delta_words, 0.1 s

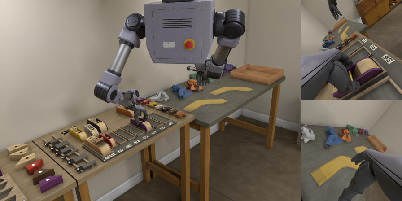R 311 681 1835, -6 100 -4, 38 6 92, 96, tips 15 -12 123, 26 105 124, 5 106 125, -16 106 122, -40 102 103. L -114 795 1556, 1 100 1, -72 1 -70, 43, tips 15 -18 124, 23 -76 125, 5 -76 125, -12 -43 55, -28 -41 50. Base. Camera 1698, -2 39 92, 100 6 0

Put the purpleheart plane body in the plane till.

R right 0 L right 1 down 1 near 1 close 13t501493499i500503499m500504500r500500500l500500500 B500500500
